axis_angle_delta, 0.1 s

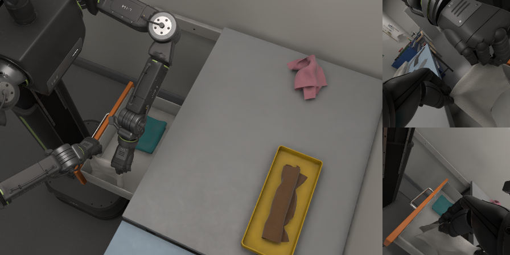R 255 -163 917, -1 0 -100, 0 100 0, 0, tips 12 30 105, 20 41 105, 6 43 105, -9 36 47, -18 35 43. L 374 -163 917, 0 0 -100, 0 100 0, 0, tips 12 -30 106, 19 -41 105, 6 -43 106, -8 -36 47, -18 -35 43. Base. Camera 806 -534 2172, -20 42 -88, 91 41 -1

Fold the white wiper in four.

right position: 0.1 0.2 0.0; thumb: 0.3 1.6 -0.5; index: -0.1 -0.5 -0.2; middle: -0.1 -0.5 -0.3; ring: 0.0 0.0 0.0; little: 0.0 0.0 0.0
left position: 0.1 0.1 0.0; thumb: 0.2 -1.5 -0.5; index: -0.1 0.6 -0.2; middle: -0.1 0.7 -0.4; ring: 0.0 0.0 0.0; little: 0.0 0.1 0.0
base: 0.0 0.0 0.0
